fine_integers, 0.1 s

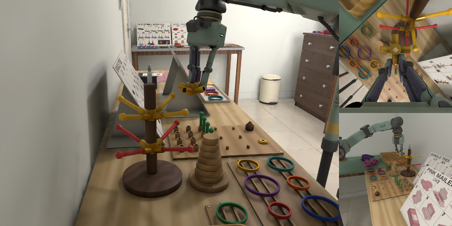R 624 -286 234, 25 8 -97, 29 -96 0, 16. Base. Camera 1105 224 399, -57 -75 -34, -80 60 0
62411,-28593,23375,-30393,-4482,-4034,1584,0,0,0

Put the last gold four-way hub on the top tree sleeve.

66684,-29474,27281,-30425,-4628,-4193,22,-1,0,0
